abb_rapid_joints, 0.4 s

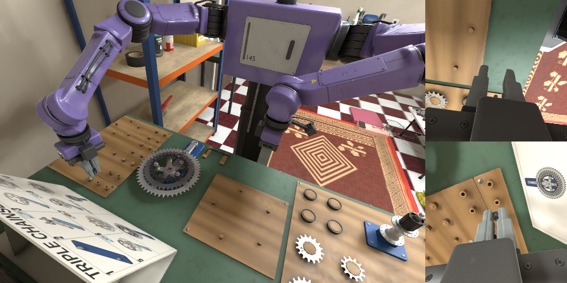R joints 96 33 50 54 -42 -76 -46, 633 -356 74, 0 -1 -100, 99 -16 0, 9. L joints 113 35 54 125 -66 -71 13, 373 87 127, 0 0 -100, -100 -1 0, 24. Torso joints 818. Base. Camera 840 99 546, -70 -28 -65, -43 90 8
T_ROB_R: MoveAbsJ [96.5,32.8,49.5,54.3,-41.6,-76.3,-45.8], vmax, fine, tool0;
T_ROB_R: g_MoveTo 8.9;
T_ROB_L: MoveAbsJ [113.1,34.9,54.2,124.8,-66.1,-71.2,13.4], vmax, fine, tool0;
T_ROB_L: g_MoveTo 24.1;
Set_torso [817.9];
Set_base [0.0,0.0,0.0];

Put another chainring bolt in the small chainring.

T_ROB_R: MoveAbsJ [99.2,37.5,56.1,71.0,-51.1,-78.7,-86.7], vmax, fine, tool0;
T_ROB_R: g_MoveTo 0.0;
